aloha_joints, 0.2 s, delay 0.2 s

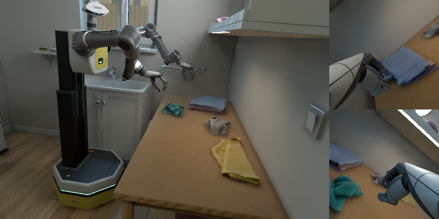R joints 93 50 -123 137 5 -88 134, 577 -108 1003, 44 0 -90, 90 -1 44, 21, tips 15 32 134, 25 69 135, 7 70 135, -11 70 131. L joints 98 69 -128 101 23 -23 102, 742 331 1003, 18 0 -98, -98 11 -18, 22, tips 15 -32 134, 25 -69 135, 7 -70 135, -11 -69 132. Torso joints 753. Base. Camera 763 -1539 1363, -10 94 -33, 99 13 8
[1.705, 1.211, -2.235, 1.759, 0.406, -0.405, 1.788, 0.21, 0.015, -0.032, 0.134, 0.025, -0.069, 0.135, 0.007, -0.070, 0.135, -0.011, -0.069, 0.132, 1.623, 0.869, -2.143, 2.383, 0.089, -1.543, 2.338, 0.21, 0.015, 0.032, 0.134, 0.025, 0.069, 0.135, 0.007, 0.070, 0.135, -0.011, 0.070, 0.131, 0.753, 0.000, 0.000, 0.000]

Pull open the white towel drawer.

[1.702, 1.201, -2.237, 1.747, 0.412, -0.399, 1.786, 0.21, 0.015, -0.032, 0.134, 0.025, -0.069, 0.135, 0.007, -0.070, 0.135, -0.011, -0.070, 0.132, 1.621, 0.869, -2.143, 2.373, 0.091, -1.531, 2.336, 0.21, 0.015, 0.031, 0.134, 0.025, 0.069, 0.135, 0.007, 0.070, 0.136, -0.011, 0.070, 0.131, 0.753, -0.062, 0.000, -0.003]
